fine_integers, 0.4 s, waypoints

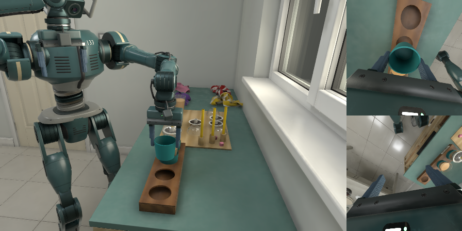R 349 -121 392, 0 0 -100, 0 100 0, 110. L 586 94 161, 0 0 -100, -74 -68 0, 73. Base. Camera 1137 -350 530, -71 61 -36, 65 76 1
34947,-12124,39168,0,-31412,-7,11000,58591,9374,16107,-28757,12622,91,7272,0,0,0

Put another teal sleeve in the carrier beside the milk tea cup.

34960,-12126,39168,-1,-31412,-6,11000,58549,9359,9599,-28757,12624,55,5767,-19,-4,1
